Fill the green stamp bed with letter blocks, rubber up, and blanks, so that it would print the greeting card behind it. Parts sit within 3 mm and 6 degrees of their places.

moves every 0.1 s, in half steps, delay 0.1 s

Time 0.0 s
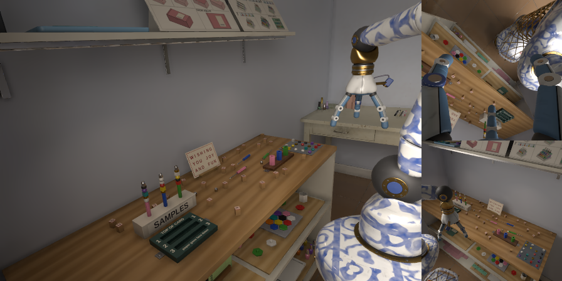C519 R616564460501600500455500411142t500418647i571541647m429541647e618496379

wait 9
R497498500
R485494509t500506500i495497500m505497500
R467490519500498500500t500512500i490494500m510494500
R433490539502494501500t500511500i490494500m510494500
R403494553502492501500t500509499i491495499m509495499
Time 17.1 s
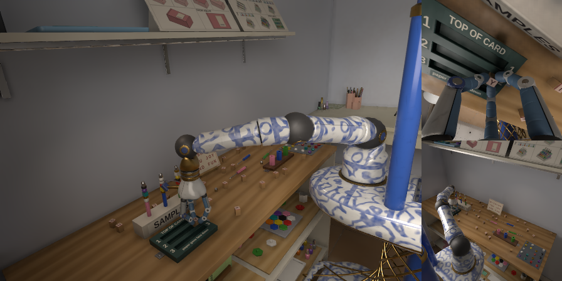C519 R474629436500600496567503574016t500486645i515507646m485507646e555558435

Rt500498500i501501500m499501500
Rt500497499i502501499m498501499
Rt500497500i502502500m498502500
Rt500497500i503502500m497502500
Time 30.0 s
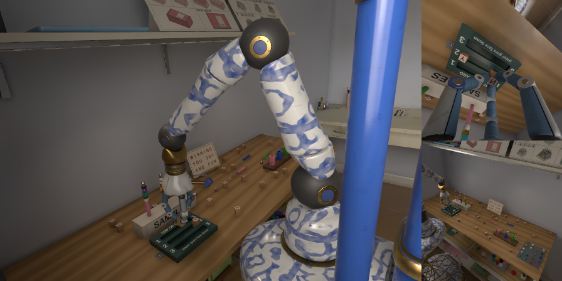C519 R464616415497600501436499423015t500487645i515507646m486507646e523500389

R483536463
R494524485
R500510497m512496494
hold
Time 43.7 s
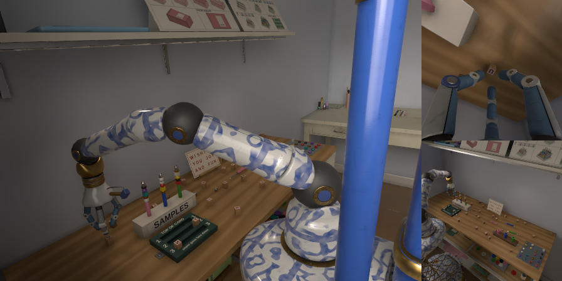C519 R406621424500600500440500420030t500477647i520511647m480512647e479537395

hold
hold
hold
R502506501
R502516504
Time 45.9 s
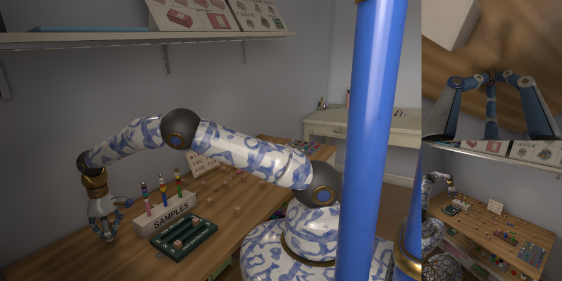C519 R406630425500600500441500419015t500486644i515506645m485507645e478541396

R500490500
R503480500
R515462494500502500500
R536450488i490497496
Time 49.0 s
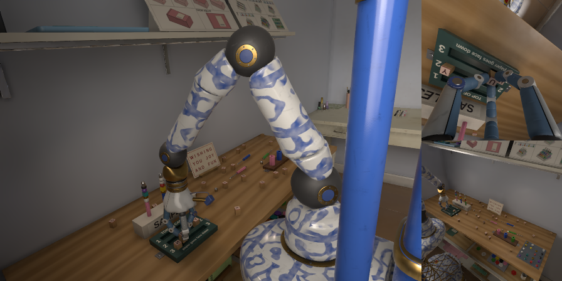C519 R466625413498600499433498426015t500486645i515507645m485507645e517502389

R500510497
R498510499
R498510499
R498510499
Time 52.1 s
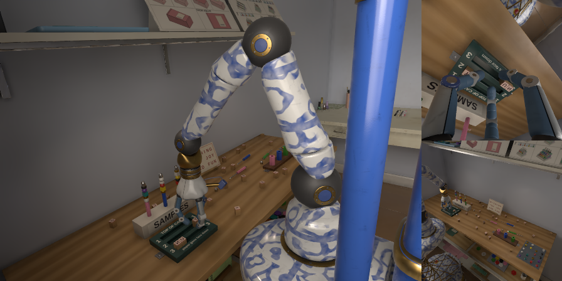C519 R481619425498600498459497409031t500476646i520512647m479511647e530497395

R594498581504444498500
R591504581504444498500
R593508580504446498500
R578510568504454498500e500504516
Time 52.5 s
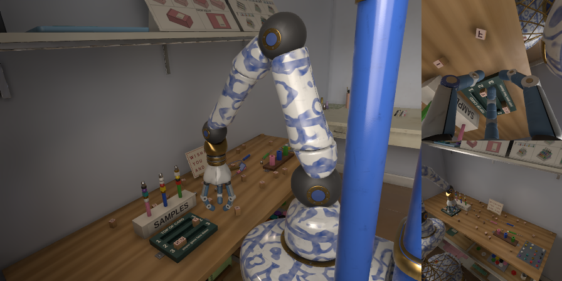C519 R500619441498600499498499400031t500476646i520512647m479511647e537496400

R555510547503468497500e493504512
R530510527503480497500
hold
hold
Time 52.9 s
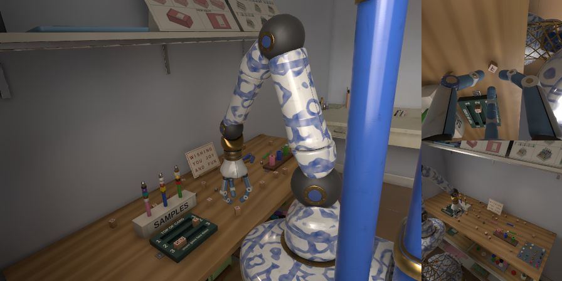C519 R510621450500600500519500402031t500476646i520512647m479511647e536497402

hold
hold
hold
R502510501
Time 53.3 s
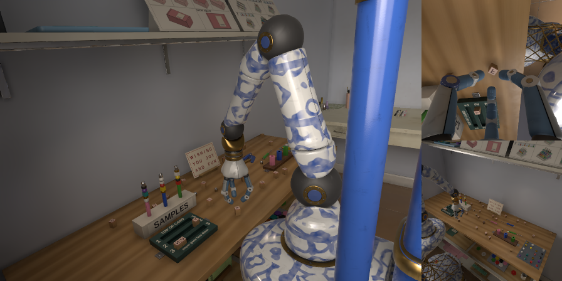C519 R510621450500600500519500402031t500476646i520512647m479511647e536497402

R503522503500502500500
R503534503
R500538503500502500500
R500532500
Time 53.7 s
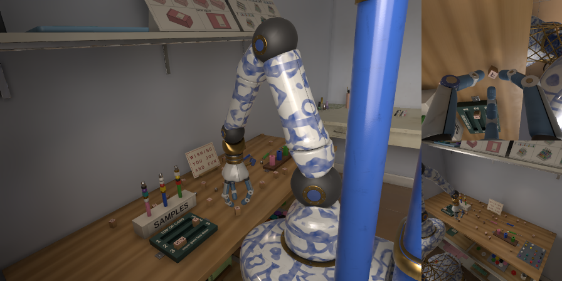C519 R511626450500600500518500402031t500476646i520512647m479511647e530499405

R500522500e491506518
R500510500
hold
R500500500
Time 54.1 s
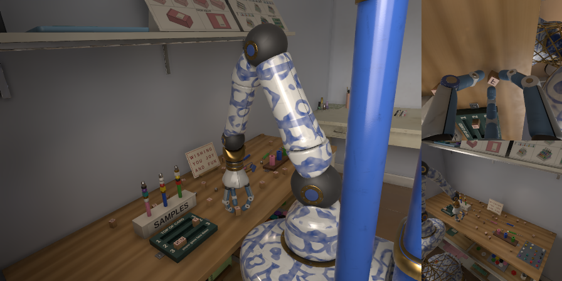C519 R511630450500600500518500402031t500476646i520512647m479511647e529500408

Rt500502500i497499500m503499500
Rt500508500i492496500m508496500
Rt500511500i490494500m511494500
Rt500505500i498498499m503498499
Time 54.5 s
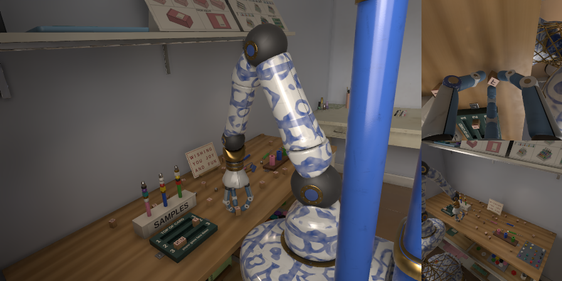C519 R511630450500600500518500402019t500483646i515509647m484509648e529500408

Rt500501499i495497497m505497497
Rt500502497i491496494m509496494
Rt500504497i489495494m511495494
hold
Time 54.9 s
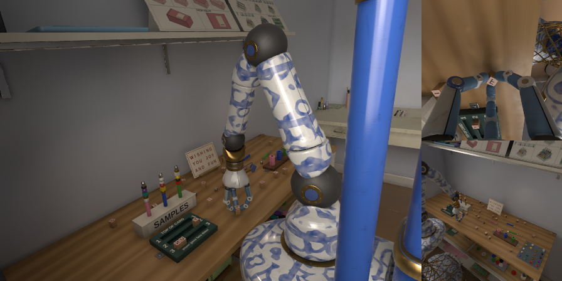C519 R511630450500600500518500402015t500485645i515506646m485506646e529500408

Rm510497495
hold
hold
R500492500
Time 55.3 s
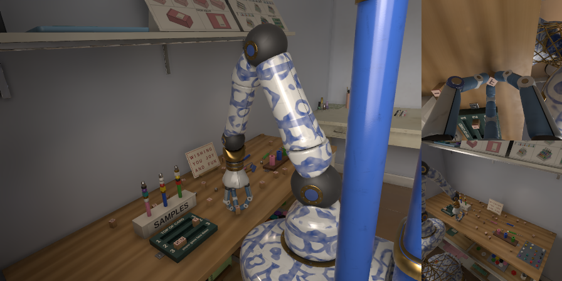C519 R511630450500600500518500402015t500486645i515506645m485506645e529500408

R498482499500502500500
R492466494500506500500e531488481
R481452485500514500500
R459452465498530499500
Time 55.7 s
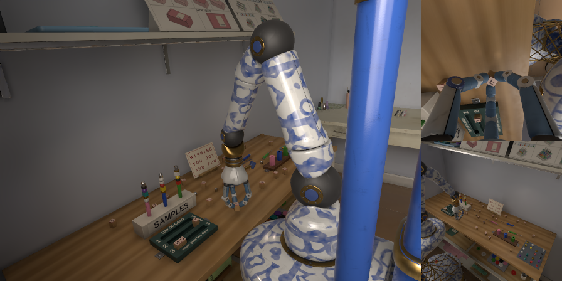C519 R509624449500600500513500401015t500486645i515506645m485506645e534498404

R434460444496544499500
R419474432496554499500i490497496
R412484427496556502500
R409492424496556502500
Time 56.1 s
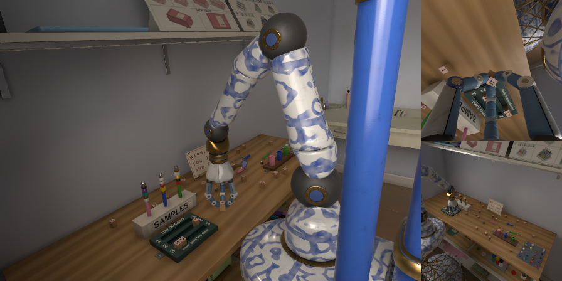C519 R493618436500600499478499402015t500486645i515506646m485506645e535497398

R409498424496556502500
R412504427496556502500m510498496
R419512432495552503500i489498495
R439524448495540503500
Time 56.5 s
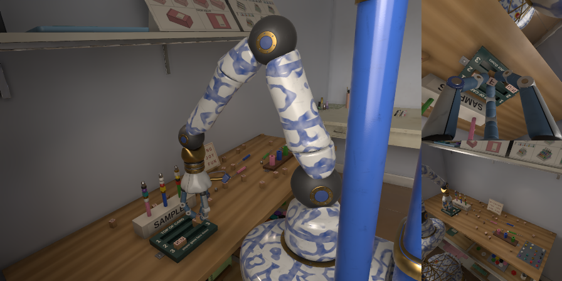C519 R475618421499600498443497418015t500486645i515506646m485506646e527498395

R462532467496526502500
R483528486499512502500
R495520496
hold
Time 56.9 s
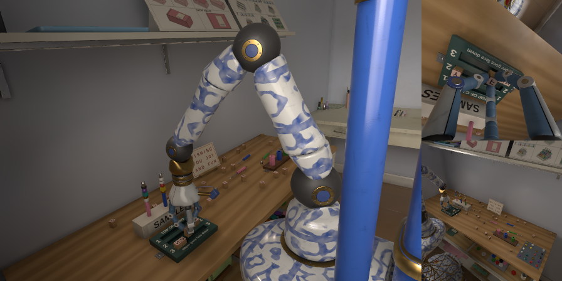C519 R470624417498600497434496425015t500486644i514506646m485506646e521501394

hold
hold
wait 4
R500502500
R498504499t500502499
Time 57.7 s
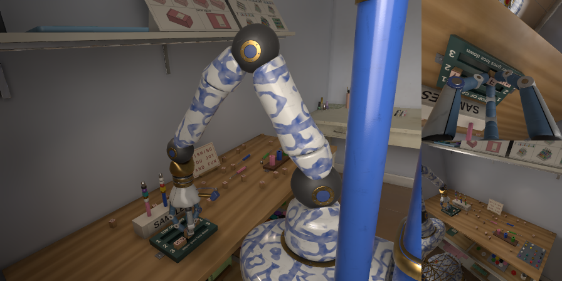C519 R470624417497600496434495425015t500486644i514506646m485506646e521501394

R497506497
R495508496499500502500
R495510496
R497510497
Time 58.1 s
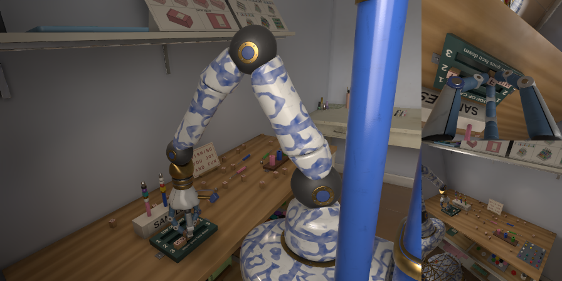C519 R469626416497600496434495425015t500486645i514506646m485506646e519502394

R498510499
R500510500
R500512500
R498510499
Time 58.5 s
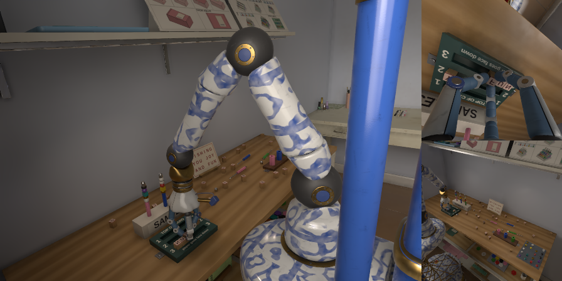C519 R469628416497600496434495425015t500486644i514506645m485506646e517502395

R498506499
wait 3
Ri492498496m508498496
Rt500501500i497499499m503499499
Rt500499500i501500500m499500500
Rt500498500i501501500m499501500
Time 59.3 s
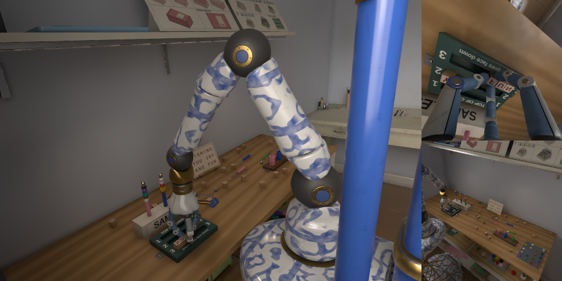C519 R469629416497600496434495425016t500485645i516506646m485506646e517503395

Rt500498500i501501500m498501500
Rt500497500i502502500m498502500
Ri502502500m497502500
Rt500498500i502502500
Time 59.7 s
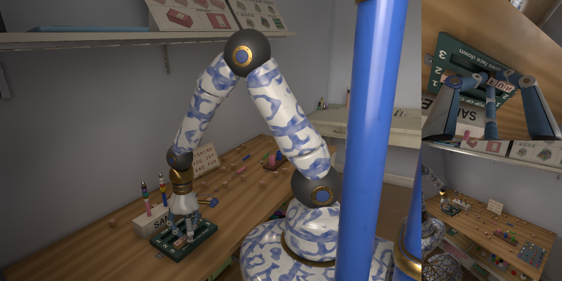C519 R469629416497600496434495425022t500482645i518508646m482508646e517503395

Rt500497501i502502500m498503500
Rt500496502i502502501m498503501
R500498500i502502501
R500492500t500497501i501502501
R502482501
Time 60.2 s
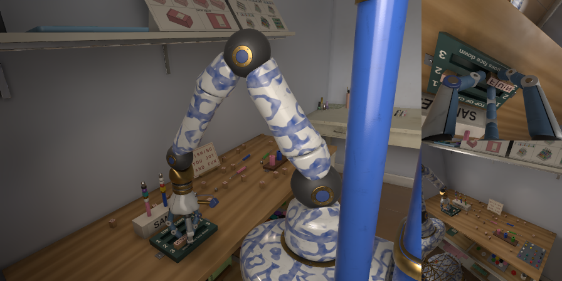C519 R469629416497600496434495425029t500478646i520510647m480511647e517503395

R504466511500508500500m500501500
R504454527500520500500
R509454559497540500500e522490502
R513464590497556500500
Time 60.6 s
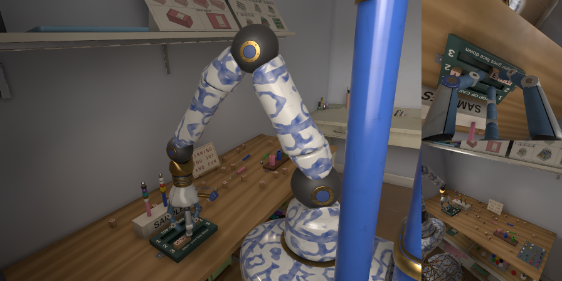C519 R470621420496600496427494432030t500477647i520511647m480512647e522500395

R516476611499566502500
R518486618499570502500
R520490619500572503500
R518494618502572501500
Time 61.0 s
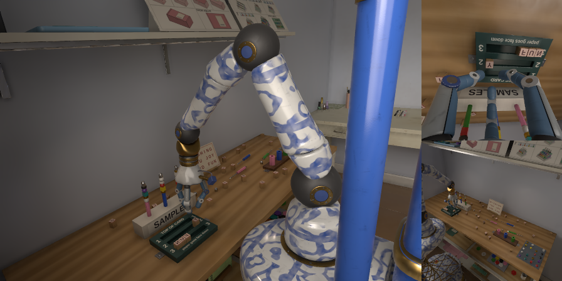C519 R473617442493600497404492474030t500477647i520511647m480512647e520502400

R518496618502570501500
R518500618502570501500
R520502619502570501500
R518504618503570503500e458538543
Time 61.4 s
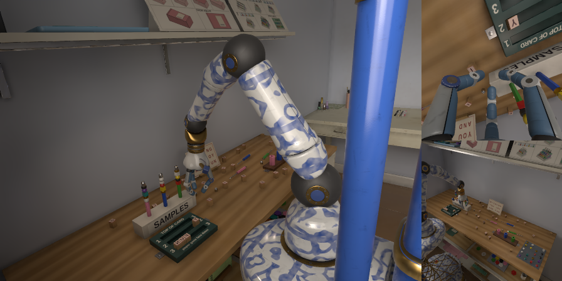C519 R477616467492600501403492525030t500477647i520511647m480512647e513507409

R517506616503568503500e455544546
R516510608503564503500e460546547
R513512583503550503500
R508512550502532501500
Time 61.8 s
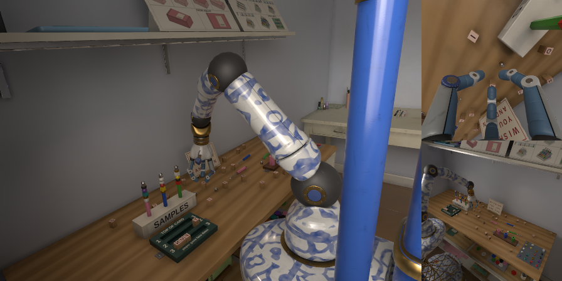C519 R481618490493600506426491566030t500477647i520511647m480512647e505516419

R502506522502516501500
hold
R500500500
hold
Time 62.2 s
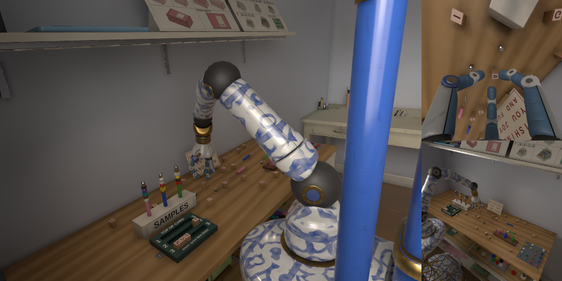C519 R482619495493599507434490574030t500477647i520511647m480512647e504518421

hold
B500498500
B500493500
B500488500
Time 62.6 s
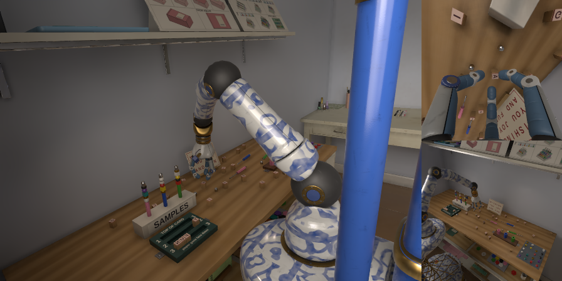C519 R483619496493599507433490574031t500477647i520511647m480512647e505518421

B500483500
B500478500
B500473500
B500468500
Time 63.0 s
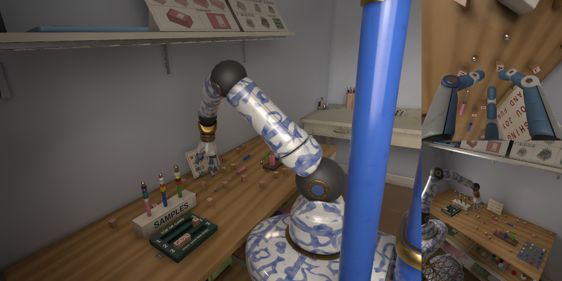C519 R489619502493599507433490574031t500477647i520511647m480512647e511518428

B500464500
B499460500
B499456500
B500453500
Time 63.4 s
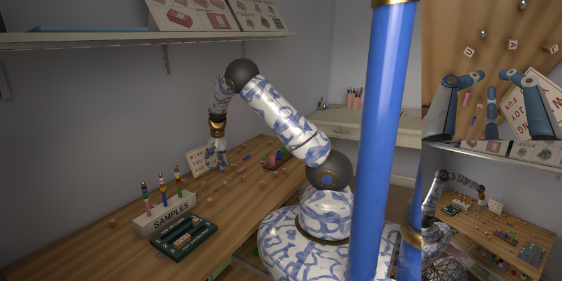C519 R500619514493599507433490574031t500477647i520511647m480512647e522518440

B500449500
B500446500
B500443501
B500440501
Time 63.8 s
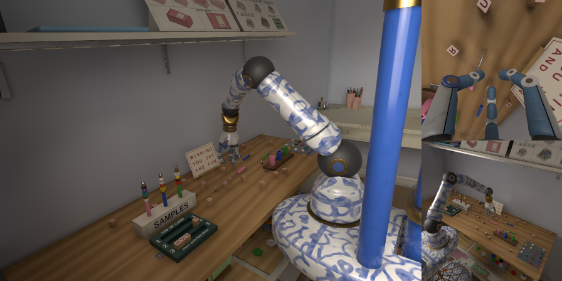C519 R515619531493599507433490574031t500477647i520511647m480512647e537518456

B499438500
B499436500
B499435500
B500435500
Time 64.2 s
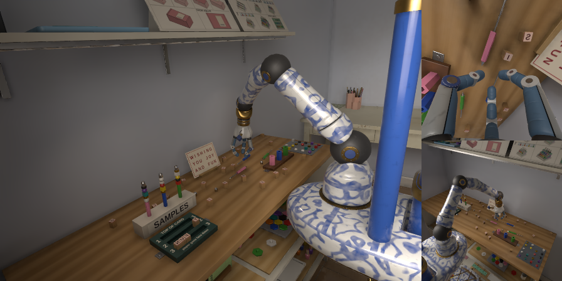C519 R532619550493599507433490574031t500477647i520511647m480512647e554518476

B500434500
B500433500
B499433500
B499434500
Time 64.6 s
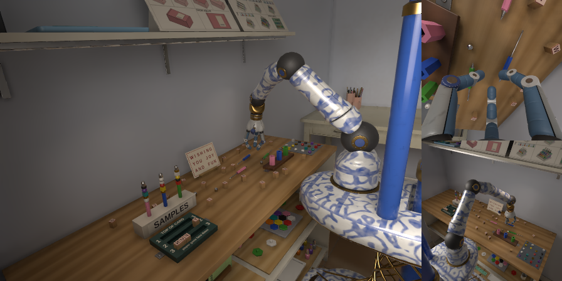C519 R551619571493599507433490574031t500477647i520511647m480512647e573518496

B500436500
B500437500
B500438500
B499440501
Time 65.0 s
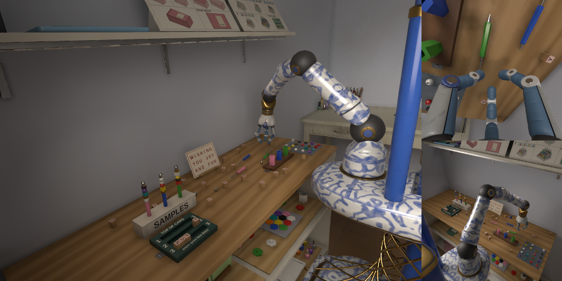C519 R569619590493599507433490574031t500477647i520511647m480512647e591518516

B499443500
B500446500
B500449500
B500452500
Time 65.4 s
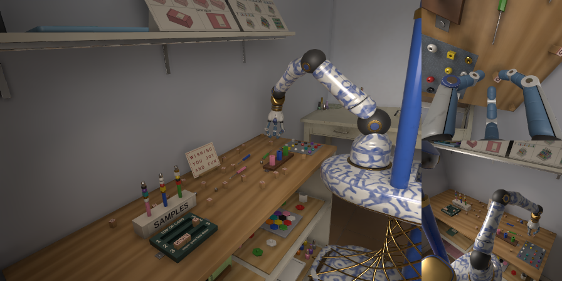C519 R584619607493599507433490574030t500477647i520511647m480512647e606518533

B500456500
B500460500
B500464500
B499469500
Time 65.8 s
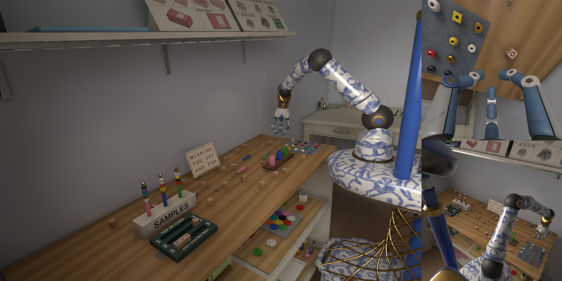C519 R596619620493599507433490574031t500477647i520511647m480512647e618518545

B500473500
B500478500
B500483500
B500488500
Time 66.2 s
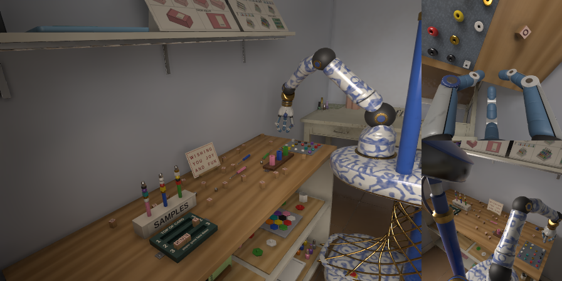C519 R602619627493599507433490574031t500477647i520511647m480512647e625518552

B500493500
hold
hold
hold
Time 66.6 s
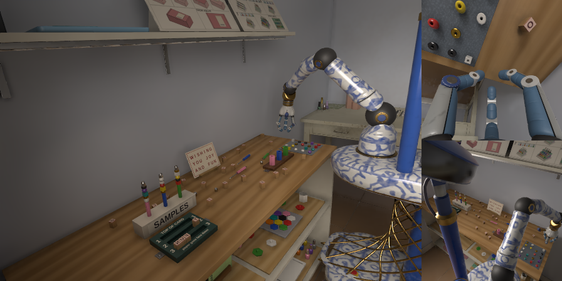C519 R604619628493599507433490574031t500477647i520511647m480512647e626518554

hold
R490496510
R474494520
R450494540
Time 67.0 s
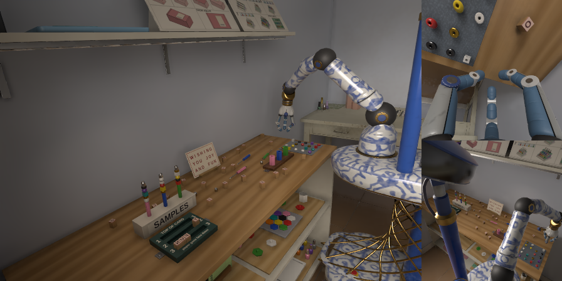C519 R601618630493599507433490574031t500477647i520511647m480512647e625519555

R430494554
R419498563500498500500
R416502566
R416510566
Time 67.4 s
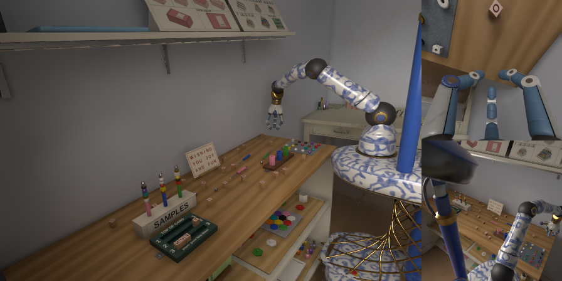C519 R586618643494600507433491573031t500477647i520511647m480512647e618533565

R423518561
R444520544502498501500
R466518526
R484510513
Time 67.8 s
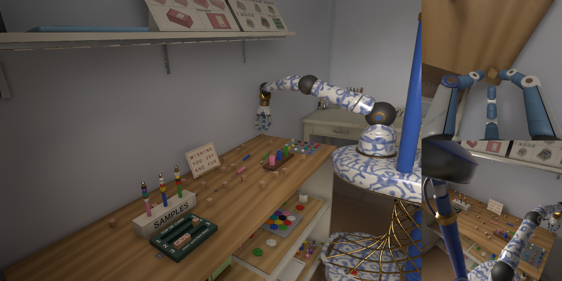C519 R574622652494600507432491573031t500477647i520511647m480512647e617550577

hold
hold
hold
hold
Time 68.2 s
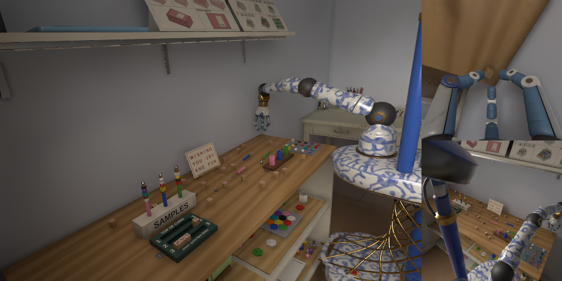C519 R573622653493600507432490573031t500477647i520511647m480512647e617551577

R503506503
R506516505502502501500
R511526509
R512530507502504501500
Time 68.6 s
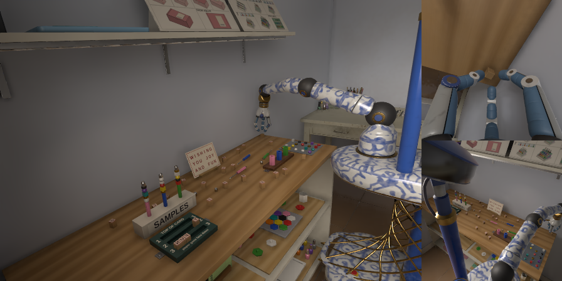C519 R574625654493599508433489573031t500477647i520511647m480512647e617552577

R509530508
R502526504
R500522503
R500516500
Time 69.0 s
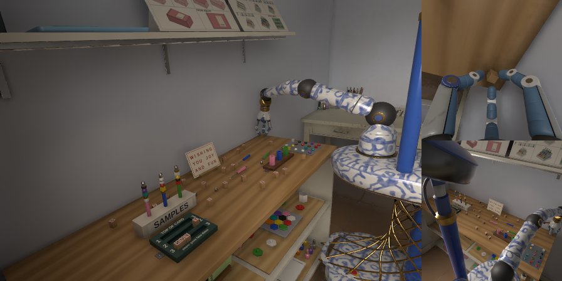C519 R575631655493599508434489574031t500477647i520511647m480512647e617554578

hold
hold
Rt500503500i497499500m502499500
Rt500508500i492496500m507496500
Rt500510500i492495500m508495500
